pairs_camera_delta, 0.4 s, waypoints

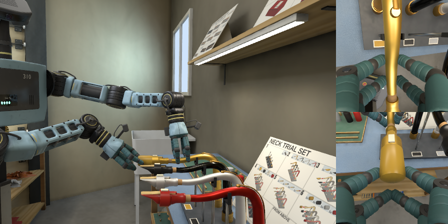R -110 186 904, 78 62 12, 9 7 -99, 29, tips 18 -22 129, 19 23 131, -19 4 124, -19 -6 125. L 52 171 921, 15 98 -16, 8 -17 -98, 12, tips 19 13 130, 19 -15 131, -19 -14 131, -19 12 131. Base. Camera 427, 1 -100 -7

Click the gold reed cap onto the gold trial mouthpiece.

R: position x=-19 y=-2 z=-2 rotation rx=-0.2 ry=-0.7 rz=+0.1 grip=+12 thumb thumb_x=+0 thumb_y=-8 thumb_z=+1 index index_x=+0 index_y=+8 index_z=+0 middle middle_x=+0 middle_y=+12 middle_z=+2 ring ring_x=+0 ring_y=-11 ring_z=+2 | L: position x=-1 y=-16 z=+2 rotation rx=-0.2 ry=-0.1 rz=+0.2 grip=+12 thumb thumb_x=+0 thumb_y=+8 thumb_z=+0 index index_x=+0 index_y=-8 index_z=+0 middle middle_x=+0 middle_y=-8 middle_z=+0 ring ring_x=+0 ring_y=+9 ring_z=+0 | base forward=+0 left=+0 turn_left=+0.0
